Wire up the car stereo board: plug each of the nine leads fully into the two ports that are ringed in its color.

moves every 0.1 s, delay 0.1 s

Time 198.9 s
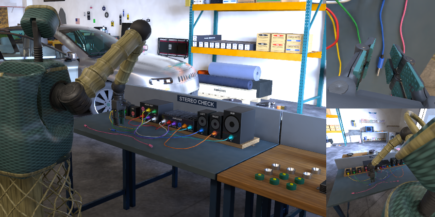C513 R432668856501600500433500426030e472521783

R490511504501494500500
R496505501501497500500
hold
hold
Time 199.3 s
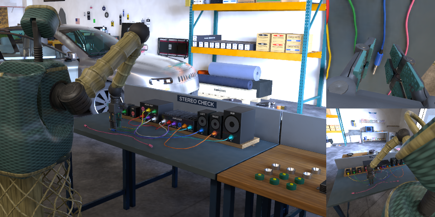C513 R428672857500600500439500421030e470525790

hold
R499503500500500500491
R498506500
R499511499500501500500
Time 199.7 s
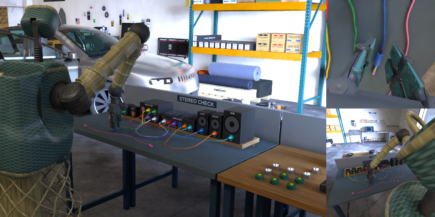C513 R428673857500600500439500421026e470525790

R499515499
R499513500
R500509500
R500504500
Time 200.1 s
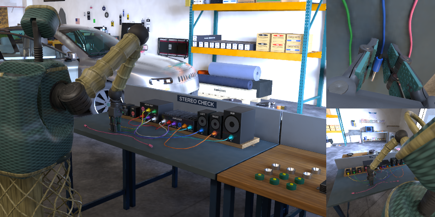C513 R427679857500600500438500422021e468528793

hold
R499501500499500500479
hold
hold
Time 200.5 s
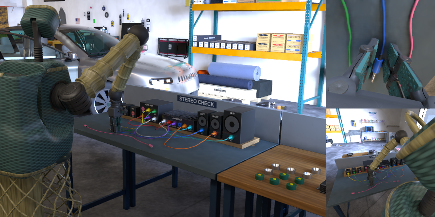C513 R427679857500600500438500422014e468528794

hold
R500500500
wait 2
R502496500
R504490499500501500500
